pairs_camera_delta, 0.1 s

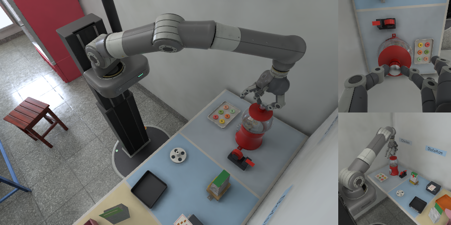R 419 -39 862, 9 61 79, -60 -60 53, 23, tips 0 -24 175, 30 94 176, 0 23 177, -30 95 176. Base. Camera 1012, -10 -60 -79

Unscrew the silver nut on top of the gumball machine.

position x=+0 y=-1 z=-1 rotation rx=+0.2 ry=+0.2 rz=+0.3 grip=-23 thumb thumb_x=+0 thumb_y=+9 thumb_z=-3 index index_x=+0 index_y=+0 index_z=+0 middle middle_x=+0 middle_y=-14 middle_z=-6 ring ring_x=+0 ring_y=+0 ring_z=+0 | base forward=+0 left=+0 turn_left=+0.0
